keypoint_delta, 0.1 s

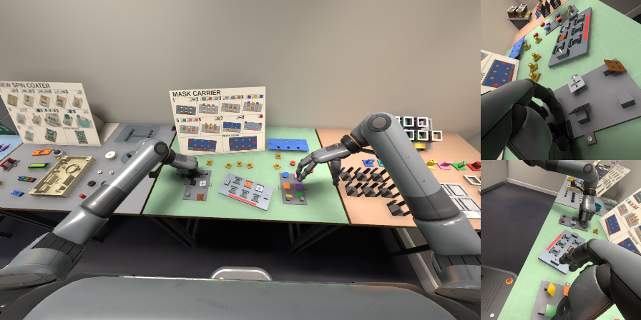R 267 474 293, -6 93 -36, -97 3 22, 96, tips 17 -13 122, 29 106 123, 6 107 125, -18 107 121. L -217 614 396, 0 100 1, -98 0 -22, 9, tips 17 -27 108, 25 -61 109, 6 -44 65, -13 -41 58. Base. Camera 618, 0 78 62, 100 0 0

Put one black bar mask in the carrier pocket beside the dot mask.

R500500501t500500500r500500500 L501494500509500502491500498t501495498i500506497m500499498r500500500
